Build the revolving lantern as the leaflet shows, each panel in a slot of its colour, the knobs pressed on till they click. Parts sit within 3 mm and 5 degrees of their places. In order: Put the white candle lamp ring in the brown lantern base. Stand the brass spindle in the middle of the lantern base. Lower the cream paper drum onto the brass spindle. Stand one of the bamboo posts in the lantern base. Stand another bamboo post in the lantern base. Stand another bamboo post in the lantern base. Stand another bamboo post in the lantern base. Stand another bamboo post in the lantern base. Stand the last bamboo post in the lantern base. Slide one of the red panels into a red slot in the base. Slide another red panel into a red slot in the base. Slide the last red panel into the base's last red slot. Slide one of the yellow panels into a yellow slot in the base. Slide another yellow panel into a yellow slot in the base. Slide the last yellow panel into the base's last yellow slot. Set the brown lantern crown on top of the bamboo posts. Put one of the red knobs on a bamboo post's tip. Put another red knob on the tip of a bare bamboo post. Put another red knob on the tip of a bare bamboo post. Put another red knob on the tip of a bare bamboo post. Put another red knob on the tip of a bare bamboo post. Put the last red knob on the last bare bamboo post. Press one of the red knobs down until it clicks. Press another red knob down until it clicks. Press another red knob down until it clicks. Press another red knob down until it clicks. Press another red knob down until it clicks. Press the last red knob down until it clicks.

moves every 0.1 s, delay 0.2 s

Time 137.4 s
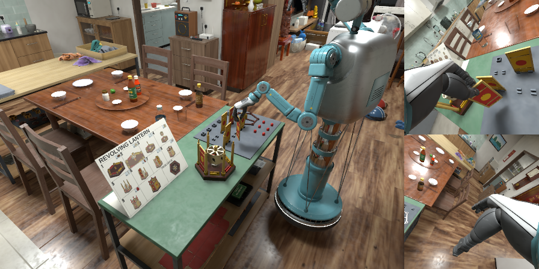C534 R641561689500600500437500577096t515488623i521606624m504606625e709559691 L548685564495600499597506522000t516460625i521445626m504445625e630668532

L491497483500481500500
L490497484500482500500
L489496485499482500500
L487495485499481500500e485501519
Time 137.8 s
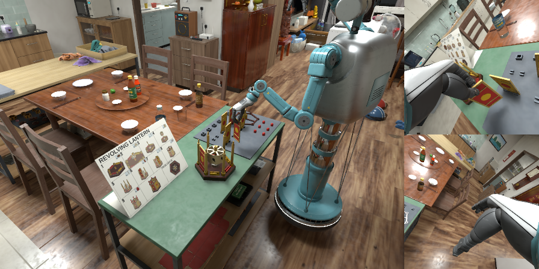C534 R641561689500600500437500577096t515488623i521606624m504606625e709559691 L544684555495600498586505551000t516460625i521445626m504445625e627669537

L486496486500481500500e483500520
L485496487500482500500
L483496487499482500500
L482496488499481500500
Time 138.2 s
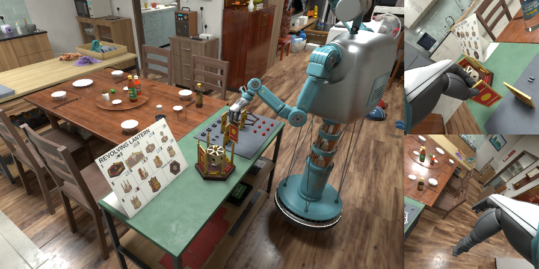C534 R641561689500600500437500577096t515488623i521606624m504606625e709559691 L539682550496600497571505570000t516460625i521445626m504445625e619668545

L481495489500481500500e477492521
L480495490500482500500e477491527
L479496491500482500500e476489528
L478498491499481500500e475486527
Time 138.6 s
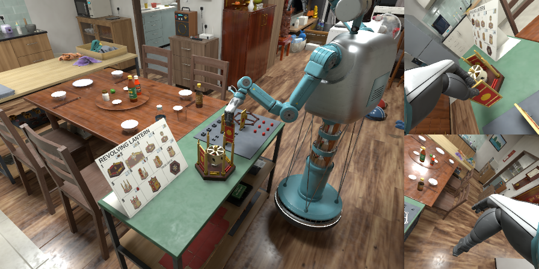C534 R641561689500600500437500577096t515488623i521606624m504606625e709559691 L530680544498600496547505588000t516460625i521445626m504445625e609665553

L477500490499481501500e474483524
L477503490500482501500e474481517
L478511489500483500500
L480518488499484500500
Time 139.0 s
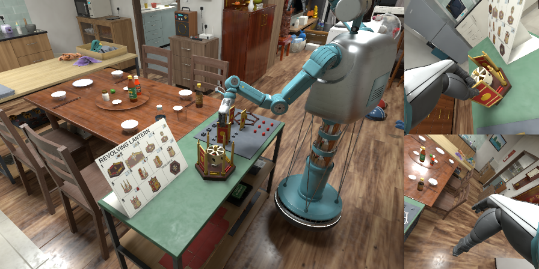C534 R641561689500600500437500577096t515488623i521606624m504606625e709559691 L520681540499600495520505598000t516460625i521445626m504445625e597658563

L487522491499489501500
L493521494500494501500
L498513497
hold
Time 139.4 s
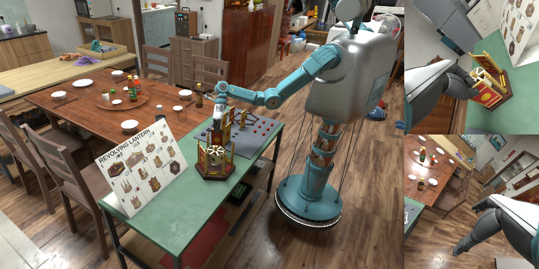C534 R641561689500600500437500577096t515488623i521606624m504606625e709559691 L516690536500600495506505600000t516460625i521445626m504445625e590653563

hold
hold
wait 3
L499502498499501501500
L499503496498502502500
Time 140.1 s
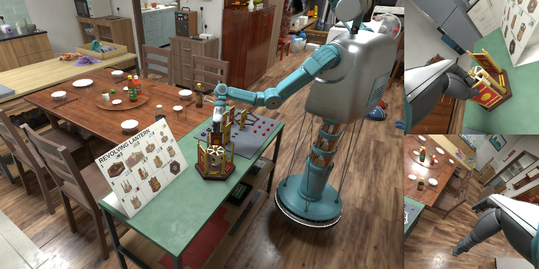C534 R641561689500600500437500577096t515488623i521606624m504606625e709559691 L516690536500600495506505600000t516460625i521445626m504445625e590653563

L499502493
L499501492
L499500493
L500501496
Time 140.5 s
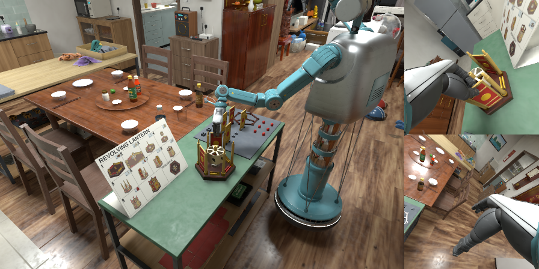C534 R641561689500600500437500577096t515488623i521606624m504606625e709559691 L515691534498600493508507599000t516460625i521445626m504445625e591654561

hold
L501502499
L500504500
L500506500
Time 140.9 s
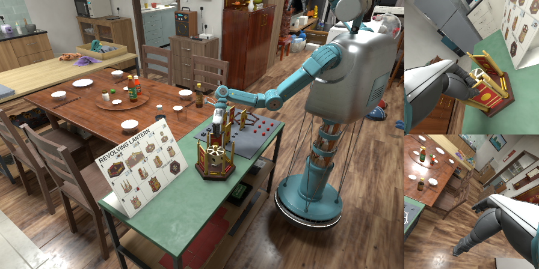C534 R641561689500600500437500577096t515488623i521606624m504606625e709559691 L515691532498600493508507599000t516460625i521445626m504445625e591654561

L500508500
L500509500
hold
hold
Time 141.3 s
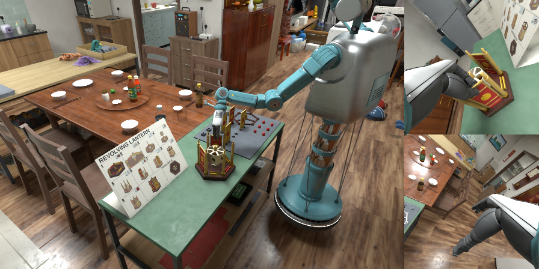C534 R641561689500600500437500577096t515488623i521606624m504606625e709559691 L515694533498600493508507599000t516460625i521445626m504445625e592654561

hold
L500501500t500503500i500497500m500497500
Lt500504500i500496501m500496500
Lt501503499i500496500m500496499
Lt501504499i500497500m500498500
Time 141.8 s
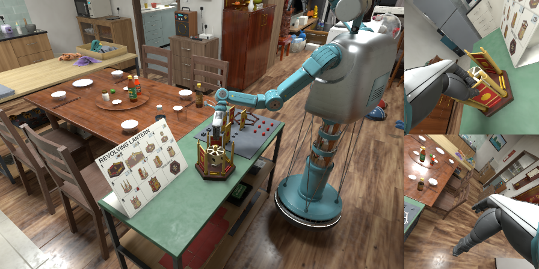C534 R641561689500600500437500577096t515488623i521606624m504606625e709559691 L515695533498600493508507599006t516462624i521442627m504442625e592654561

Lt500502500i500497500m500500501
Li500498500m500501501
Lt499500501
Li500499499
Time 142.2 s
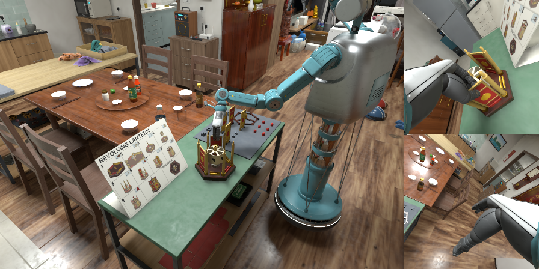C534 R641561689500600500437500577096t515488623i521606624m504606625e709559691 L515695533498600493508507599010t516465624i521439627m504441625e592654561

hold
Li500500499
hold
hold
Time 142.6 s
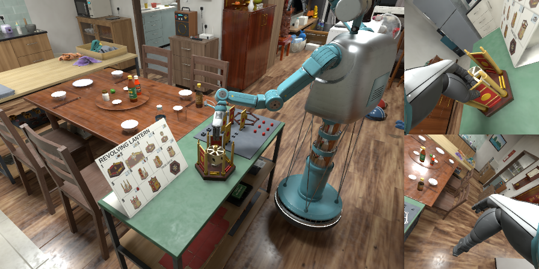C534 R641561689500600500437500577096t515488623i521606624m504606625e709559691 L515695533498600493508507599010t515465625i521439626m504441625e592654561

hold
hold
Lt500505500i500498500m500496500
Lt500509500i500494500m500491500
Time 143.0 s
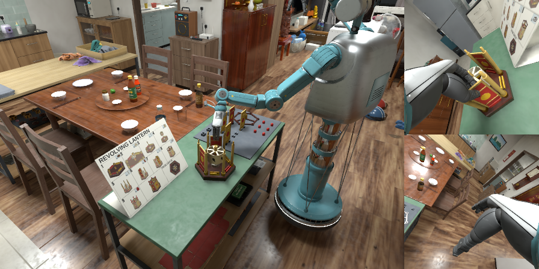C534 R641561689500600500437500577096t515488623i521606624m504606625e709559691 L515695533498600493508507599009t515465625i521439625m504441625e592654561

Li500494500
hold
hold
hold
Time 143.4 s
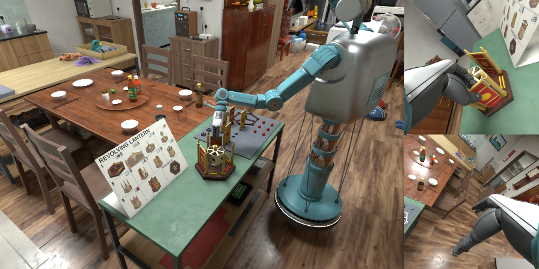C534 R641561689500600500437500577096t515488623i521606624m504606625e709559691 L515695533498600493508507599025t515473625i521433625m504433625e592654561

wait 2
L500496500
L500484500
L501476503500502500500
L505478513500509500500
L508485523500515500500
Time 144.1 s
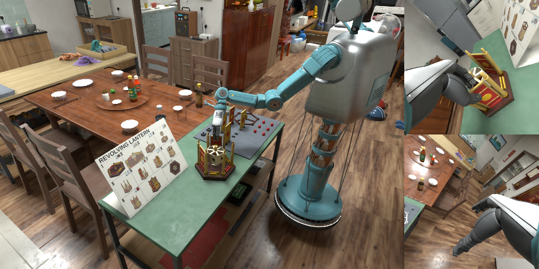C534 R641561689500600500437500577096t515488623i521606624m504606625e709559691 L515689533497600493509507599026t515473625i521433625m504433625e592654561

L510492527499518500500
L510496528499518500500
L510499528500518499500
L510500527500518499500
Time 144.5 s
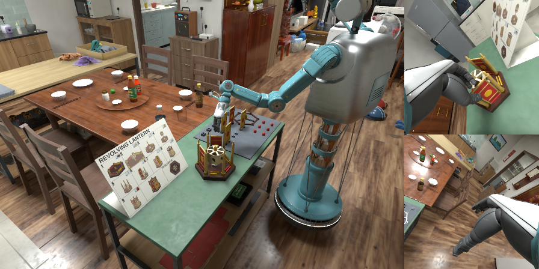C534 R641561689500600500437500577096t515488623i521606624m504606625e709559691 L518685542496600493530508595026t515473625i521433625m504432625e599659563

L510501527500518500500
L509500528500518500500
L509501528500518499500
L510501528501518499500e514507496
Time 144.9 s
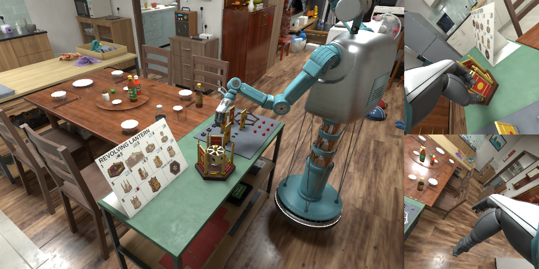C534 R641561689500600500437500577096t515488623i521606624m504606625e709559691 L522685554494600494554508584026t515473625i521433625m504432625e607663564

L510501527501518500500e511507489
L510501527500518500500e507505481
L509502527500518499500e502503477
L509502527500519499500e502502482
